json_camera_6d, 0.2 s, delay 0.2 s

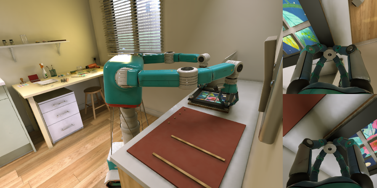R 502 54 840, 8 92 39, 57 -36 74, 25, tips 0 -19 122, 19 0 122, 0 19 122, -19 0 122. L 466 -59 1116, 8 92 38, -97 -2 23, 24, tips 0 18 122, 19 0 122, 0 -19 122, -18 0 122. Base. Camera 472, -8 -92 -38
{"right": {"position": [0.502, 0.054, 0.840], "rotation": [-0.821, -0.158, 0.549, 0.565, -0.363, 0.741], "gripper": 0.025, "thumb": [0.000, -0.019, 0.122], "index": [0.019, 0.000, 0.122], "middle": [0.000, 0.019, 0.122], "ring": [-0.019, 0.000, 0.122]}, "left": {"position": [0.466, -0.059, 1.116], "rotation": [-0.221, 0.389, -0.894, -0.972, -0.015, 0.234], "gripper": 0.024, "thumb": [0.000, 0.018, 0.122], "index": [0.019, 0.000, 0.122], "middle": [0.000, -0.019, 0.122], "ring": [-0.018, 0.000, 0.122]}, "base": [0.000, 0.000, 0.000]}

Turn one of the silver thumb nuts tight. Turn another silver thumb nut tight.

{"right": {"position": [0.501, 0.053, 0.840], "rotation": [-0.763, -0.192, 0.617, 0.641, -0.345, 0.685], "gripper": 0.033, "thumb": [0.000, -0.023, 0.122], "index": [0.022, 0.000, 0.123], "middle": [0.000, 0.023, 0.123], "ring": [-0.024, 0.000, 0.123]}, "left": {"position": [0.465, -0.059, 1.116], "rotation": [-0.305, 0.394, -0.867, -0.949, -0.051, 0.310], "gripper": 0.032, "thumb": [0.000, 0.024, 0.122], "index": [0.023, 0.000, 0.123], "middle": [0.000, -0.023, 0.123], "ring": [-0.024, 0.000, 0.123]}, "base": [0.000, 0.000, 0.000]}
